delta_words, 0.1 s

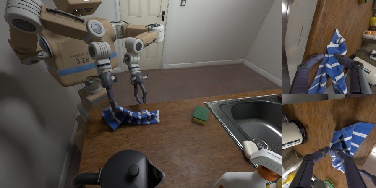R -111 417 429, 20 89 -41, -16 44 88, 0, tips 0 -6 147, 0 8 148. L 12 492 553, 25 73 -63, 47 -66 -58, 26, tips 0 22 146, 0 -21 147. Camera 540, 1 63 78, 100 -1 0

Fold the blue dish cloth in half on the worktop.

R right 6 up 12 away 5 tipaway 0t500515493i500478489 L left 4 down 11 near 8 ccw 4t500500500i500500500
